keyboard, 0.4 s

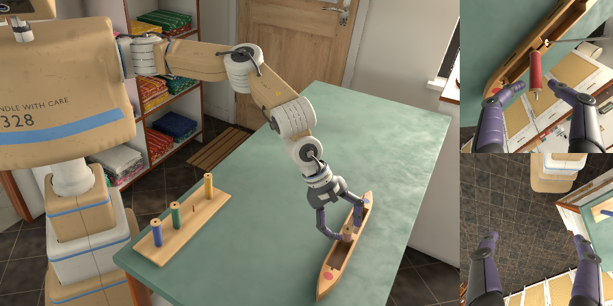R -502 419 444, 0 100 0, 92 0 39, 126, tips 0 -74 146, 0 74 147. L 280 637 562, 52 83 -21, 83 -43 35, 38, tips 0 28 146, 0 -27 146. Base. Camera 740, 1 60 80, 100 -1 0

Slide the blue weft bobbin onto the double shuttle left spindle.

L> a2 r7 s1 z2 index 0 1 0
